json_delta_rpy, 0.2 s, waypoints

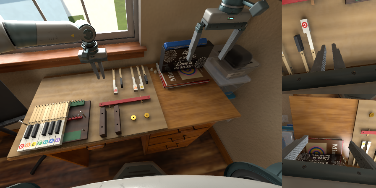R 527 -310 281, 0 0 -100, 0 100 0, 128. L 653 188 86, -1 0 -100, -10 99 1, 19. Base. Camera 130 -7 576, 60 -5 -79, -8 -100 0

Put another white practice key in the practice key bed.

{"right": {"position": {"x": -0.1, "y": 0.3, "z": 0.3}}, "left": {"position": {"x": 51.9, "y": -40.9, "z": -4.0}, "rotation": {"roll": -0.2, "pitch": -0.5, "yaw": 0.1}}, "base": {"forward": -0.2, "left": 0.7, "turn_left": 0.0}}
